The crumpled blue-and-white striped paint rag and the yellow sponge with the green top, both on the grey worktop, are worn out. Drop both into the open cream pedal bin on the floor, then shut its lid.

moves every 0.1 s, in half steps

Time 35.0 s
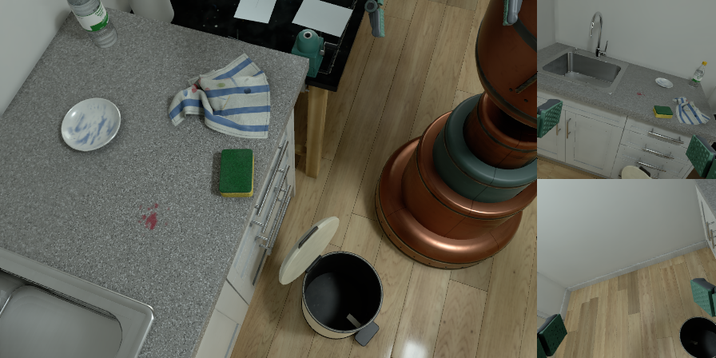C567 R546610349503558419406529518138e497628449 L594605254409535521523504597138e721623278

R500500500500500500463
R485510499502498501500
R462528500504496502500
R433550499504494505500
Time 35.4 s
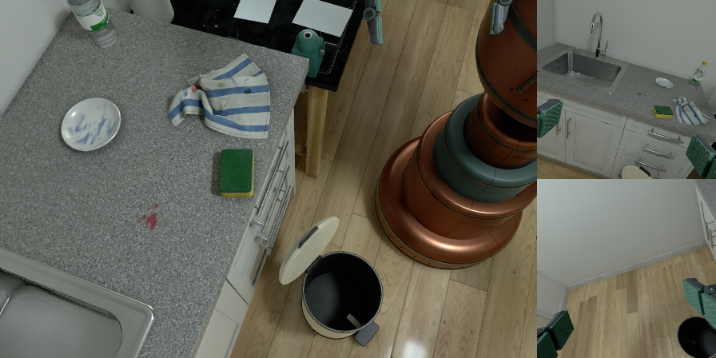C567 R543612348503559419406528517122e498631449 L594605254409535521523504597138e721623278

R410568501506494505500
R394582500507492508500
R389588501509492509500 L502498501
R388592503511494510500
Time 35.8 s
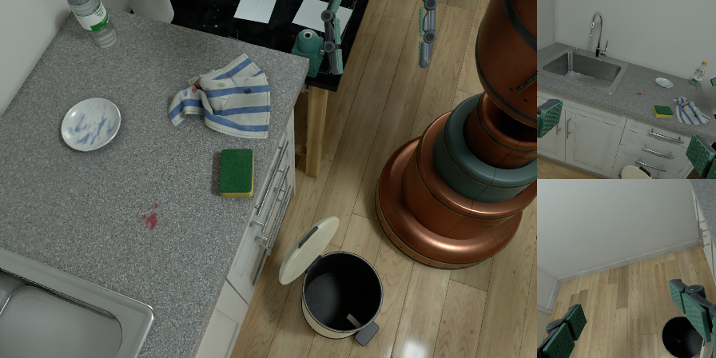C567 R527624348505562421404524513101e505648453 L594605254409535521523504597138e721623278

R389592506510494512500
R391594507510494512500
R393594508508494511500
R393596508508496511500
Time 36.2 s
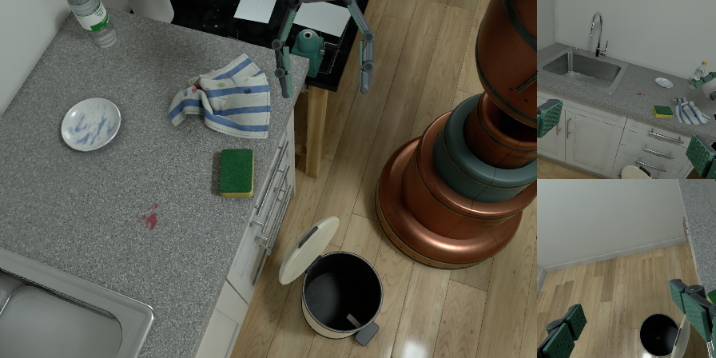C567 R510639349505566425402518510101e513659457 L594605254409535521523504597138e721623278

R394598509507496513500
R395598511507496513500
R397600512506496514500
R398600515506498514500
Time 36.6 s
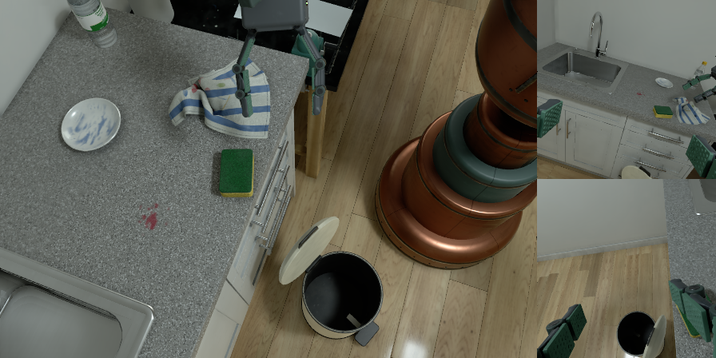C567 R493654350502568427401512508101e518665459 L594605254409535521523504597138e721623278

R400602516506498514500
R404598516506498514500
R410594517506498514500
R423582514504498513500
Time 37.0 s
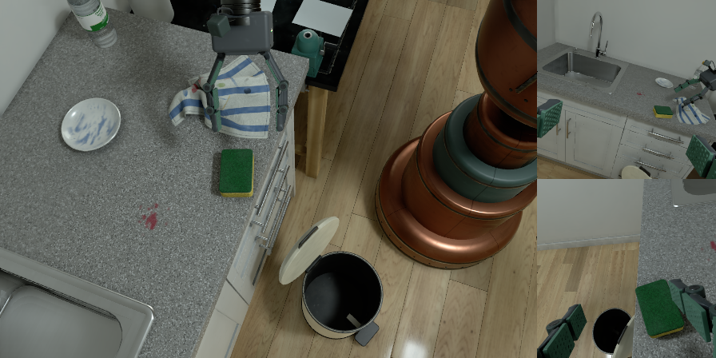C567 R478670353499570429400505506101e522668460 L594605254409535521523504597138e721623278

R437568513503500511500
R457546509503500508500
R477526506
hold
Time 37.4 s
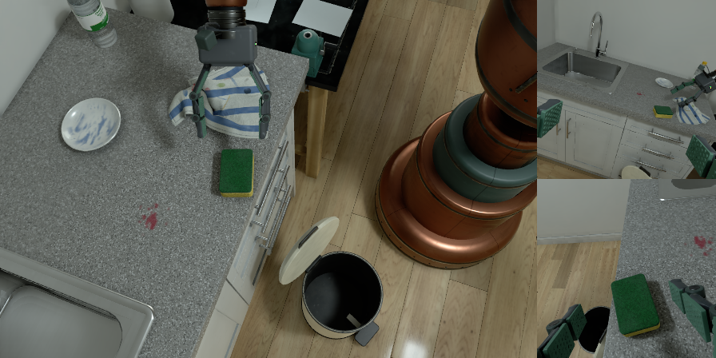C567 R472677354496571430400500506101e523670460 L594605254409535521523504597138e721623278

hold
hold
hold
R499520493500500500491
R499544484
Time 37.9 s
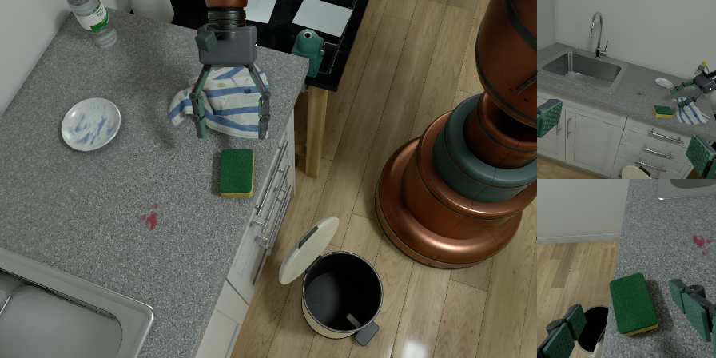C567 R471678354496571430400500506100e523670460 L594605254409535521523504597138e721623278

R498574474e519534481
R499592468e524542474
R500594466e525542473 L500500500
R499586468e522536475
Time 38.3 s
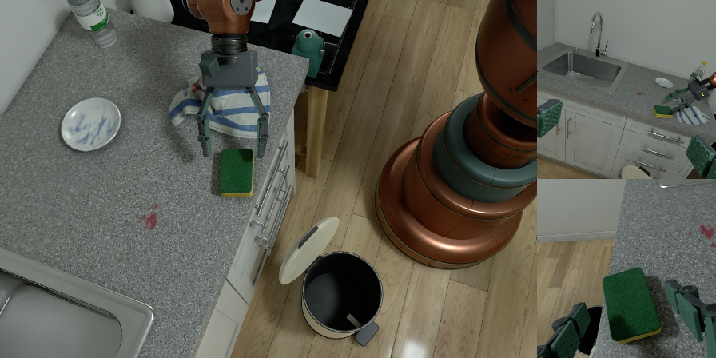C567 R471691350496571430400500506092e526676457 L594605254409535521523504597138e721623278

R499568475e517528480
R500550482
R501530489
R500514496
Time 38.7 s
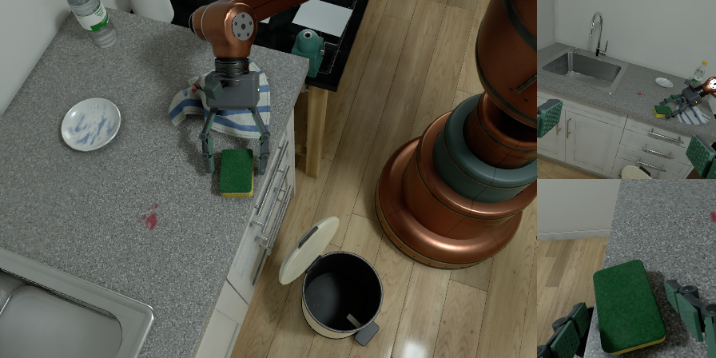C567 R471700346496571430400500506092e529679454 L594605254409535521523504597138e721623278

hold
R500500500500500500460
R500500500500500500460
R500500500500500500460
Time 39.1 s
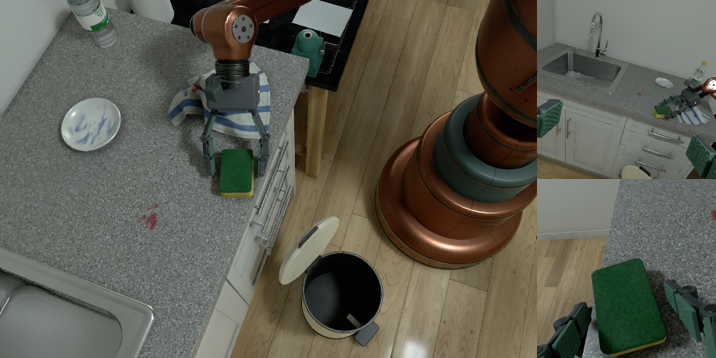C567 R471701346496571430400500506087e529679454 L594605254409535521523504597138e721623278

R500500500500500500460
R502498501500500500464
hold
hold
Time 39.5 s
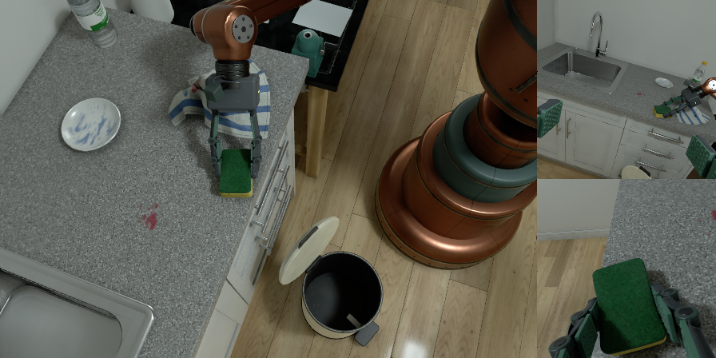C567 R471701346496571430400500506057e529679454 L594605254409535521523504597138e721623278

R500500500
hold
hold
R500498500
R503482499500500500496
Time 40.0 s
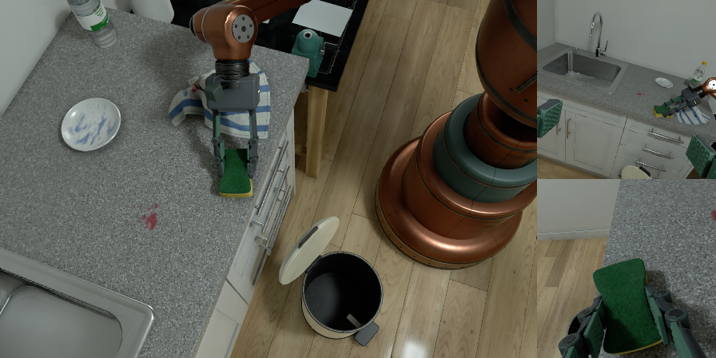C567 R471700346496571430400500506046e529679454 L594605254409535521523504597138e721623278

R506462497
R517440489
R531424480
R545418469e475482492
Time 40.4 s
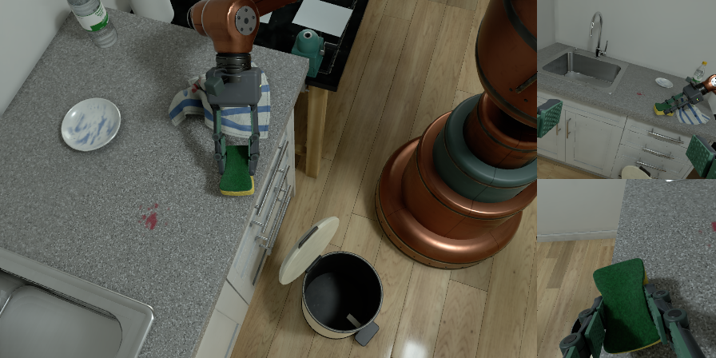C567 R473693345496571430400500506045e526677454 L594605254409535521523504597138e721623278

R558420462e473484486
R560430461e476488481
R558444462
R541464474
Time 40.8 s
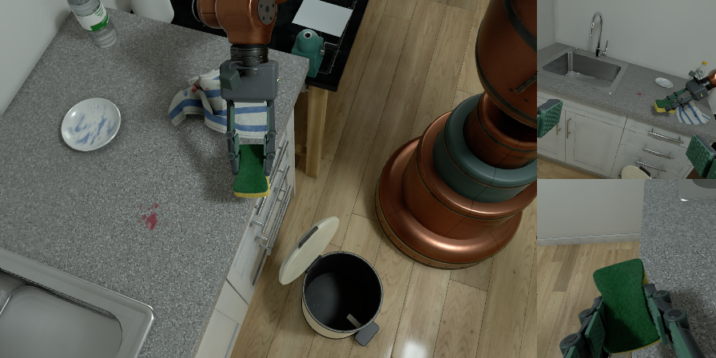C567 R481682339496571430400500506044e522675452 L594605254409535521523504597138e721623278

R523480485
hold
hold
hold
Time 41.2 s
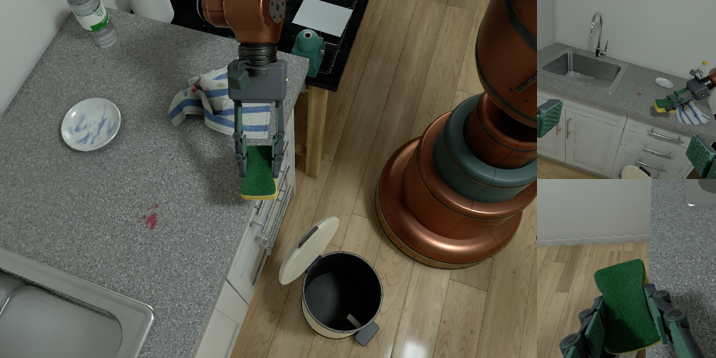C567 R484679337496571430400500506044e521674451 L594605254409535521523504597138e721623278

R523518494500506500500
R546540485499514502500
R568570477499518502500
R578590471498520504500e573560506
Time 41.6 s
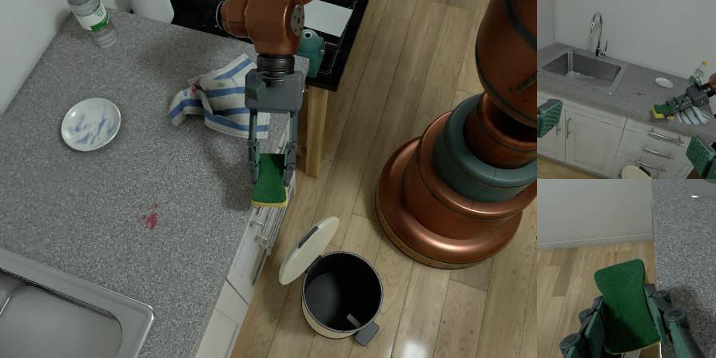C567 R491686335491571430401499512044e525677452 L594605254409535521523504597138e721623278

R577608468499518502500e580564501
R572618465499516502500e584564494
R564624463502512501500e580558489
R559628463502510501500e577554486
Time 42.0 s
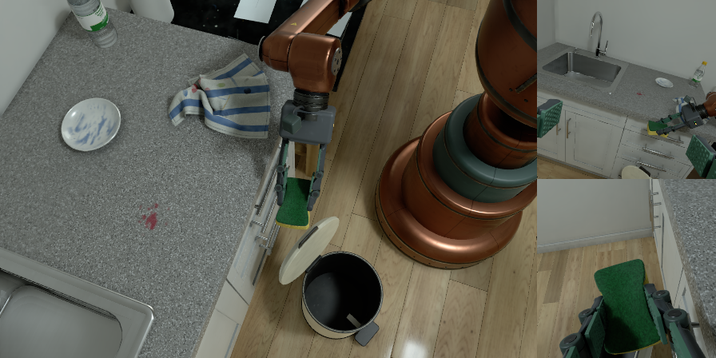C567 R502705329484571431402498521044e538687452 L594605254409535521523504597138e721623278

R554630465e574548482
R550632465503506499500
R543632464
R542634463503504499500
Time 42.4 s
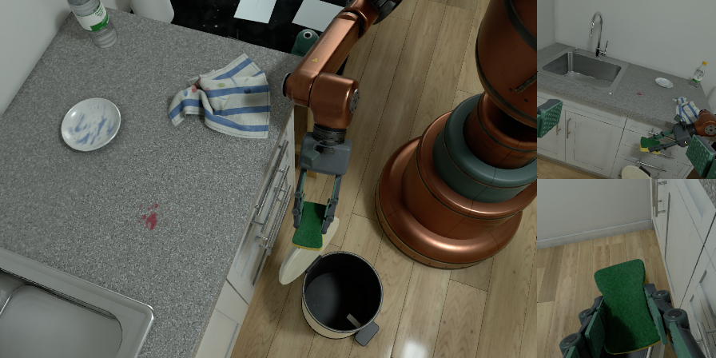C567 R509725323482572433403498524044e549695449 L594605254409535521523504597138e721623278

R538636461504502500500
R535636462
R534636461
R533636463503500499500
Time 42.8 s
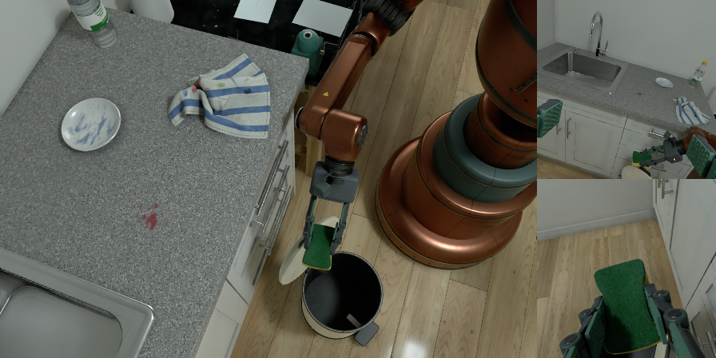C567 R515747317482573434403498525044e556699444 L594605254409535520523504597138e721623278

R534638466504500500500
R533638467
R534638468504502500500
R533638470
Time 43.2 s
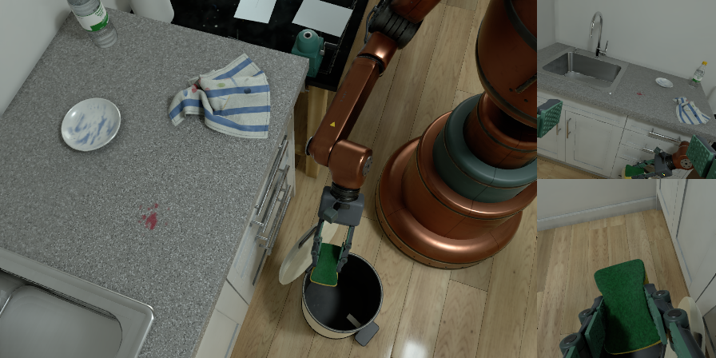C567 R520769312481574436403498525044e560703436 L594605254409535520523504597138e721623278

R537638472503504499500
R535638475504506502500
R539638477503506499500
R537638481504508500500
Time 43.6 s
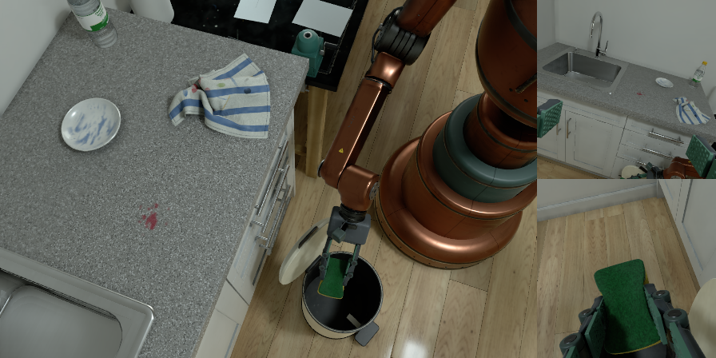C567 R525791307480575437404497528044e564705426 L594605254409535520523504597138e721623278

R539638486503508499500
R539638489502510501500
R541630494502512501500
R539620498502514501500
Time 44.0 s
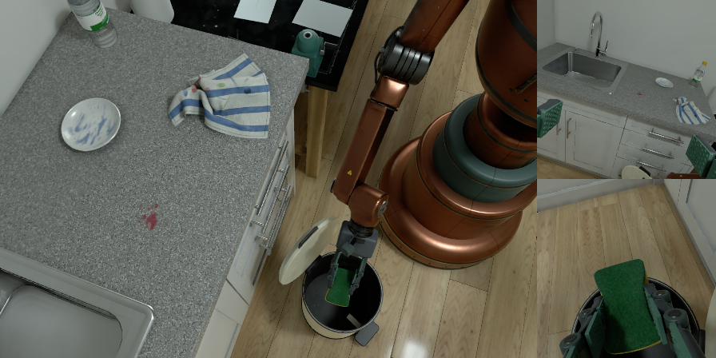C567 R531812305476576439406497533044e564706413 L594605254409535520523504597138e721623278

R534600504502514501500
R527580509502512501500
R515550510
hold
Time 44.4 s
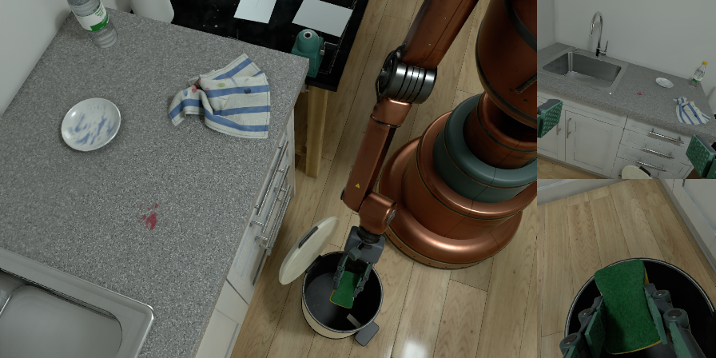C567 R536824306472576441408496538044e563704398 L594605254409535520523504597138e721623278

R501508503503502499500
R499502502
hold
hold
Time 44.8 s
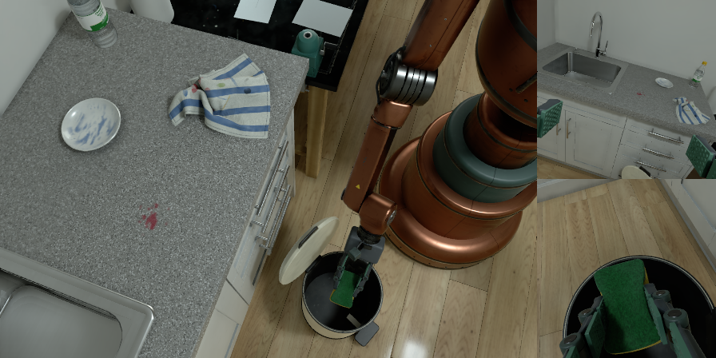C567 R536825306472576442408496539044e563704397 L594605254409535521523504597138e721623278

R500500500500500500536
hold
R500500500
hold
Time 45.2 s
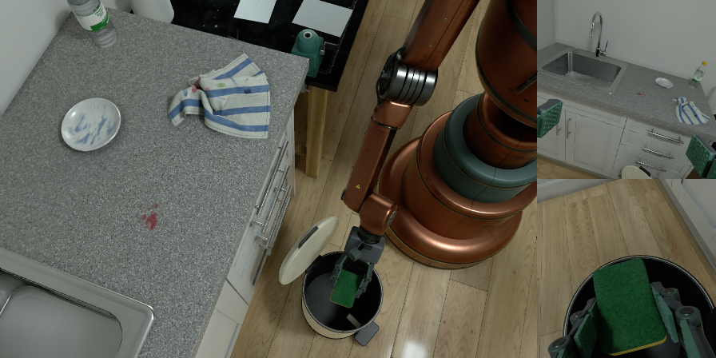C567 R536825306472576441408496539064e563704397 L594605254409535521523504597138e721623278

hold
hold
hold
hold
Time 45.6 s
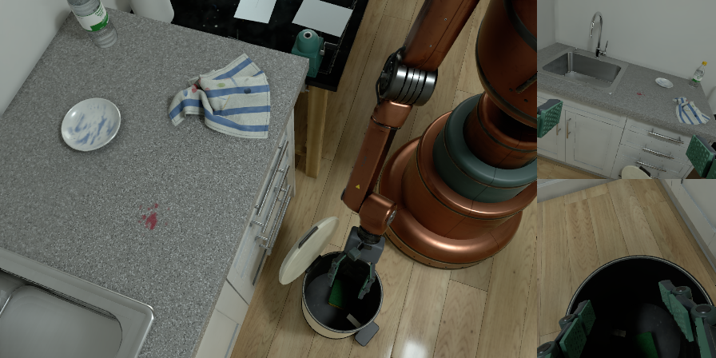C567 R536825306472576441408496539081e563704396 L594605254409535521523504597138e721623278

R498494499500498500500
R492472489500492500500
R482440477500484500500
R474404471500478500500e503510581
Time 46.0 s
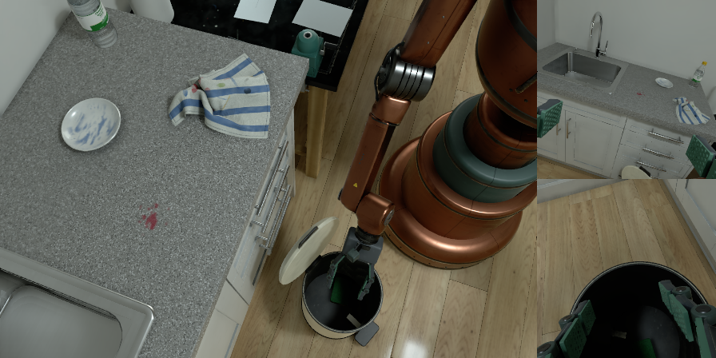C567 R534820304475576440406496534081e562704400 L594605254409535521523504597138e721623278

R467376472498476499500
R464358482498478499500
R463350494500480500500
R463348506500484500500
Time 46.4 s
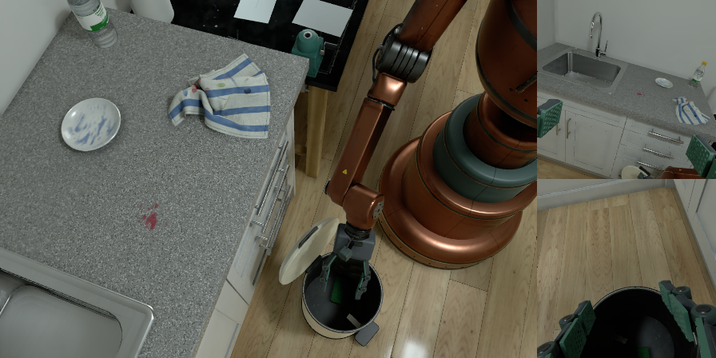C567 R529799301483577438403497523081e563706414 L594605254409535521523504597138e721623278

R464350517500486500500
R467350526500490500500
R469352534
R471354539
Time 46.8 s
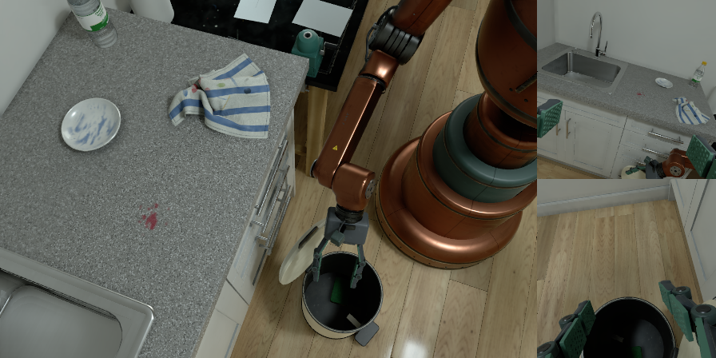C567 R523775305486577438402496518081e560704426 L594605254409535521524504597138e721623278

R472356546501498498530
R472358551501500498500
R474358554501502498500e473480556
R475360557503504499500e477480553
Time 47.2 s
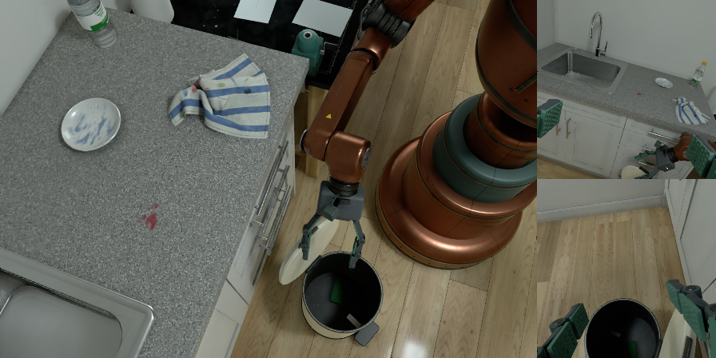C567 R519753313486577438402497518101e556701436 L594605254409535521524504597138e721623278

R476362560503504499500e474478550
R476364564503506499500e469474547
R475364566503508499500e465472545
R475364566501508498500e463470542
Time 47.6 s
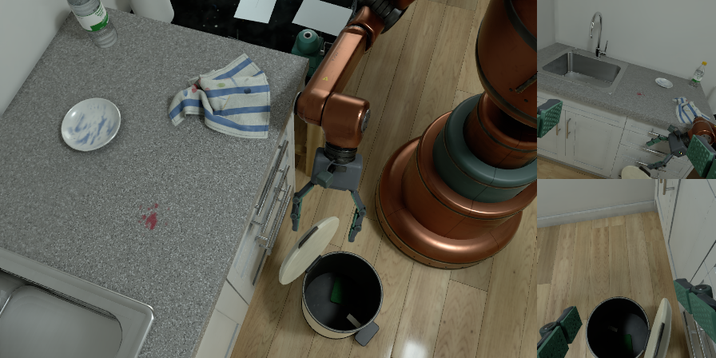C567 R515731323484578439402496521111e552698444 L594605254409535521523504597138e721623278

R474364568501508498500e460468538
R473368569501508498500e457466536
R470368572501510498500e455464535
R467374577501512498500e456460533
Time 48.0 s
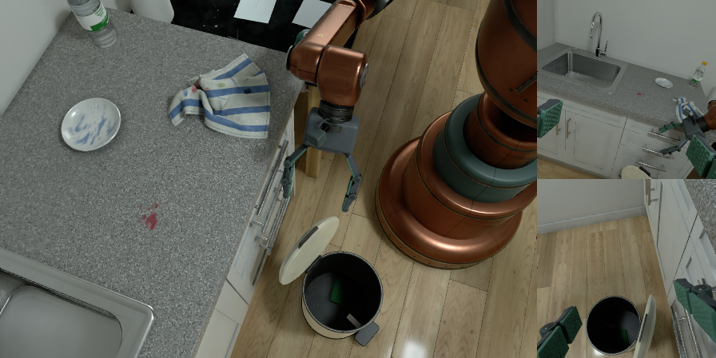C567 R510710334481578441403497526111e546693450 L594605254409535521523504597138e721623278

R462376582501512498500e457458536
R456382585500514500500e462456539
R451386592500516500500e466456543
R444394595498518499500
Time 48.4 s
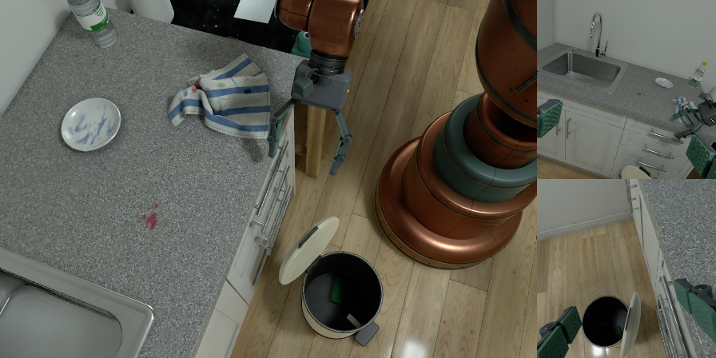C567 R504692348477578442406497533111e540686457 L594605254409535521523504597138e721623278

R440400599497520501500
R433412605496522500500
R427420611495524502500
R419432613493526501500e522474554
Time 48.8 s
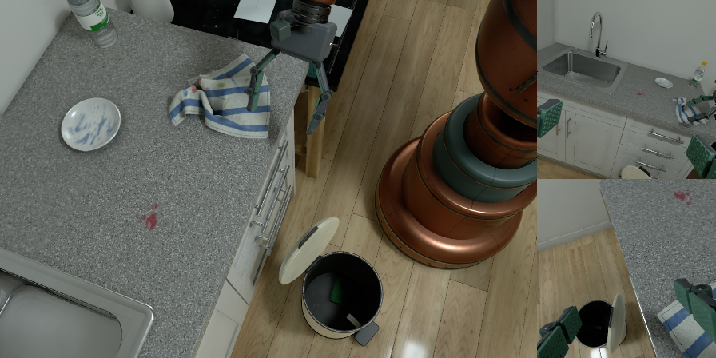C567 R493678364471577443410497543111e539680465 L594605254409535521523504597138e721623278

R414444618492528503500
R412460619492530503500
R409472620491532504500
R412484614491530504500
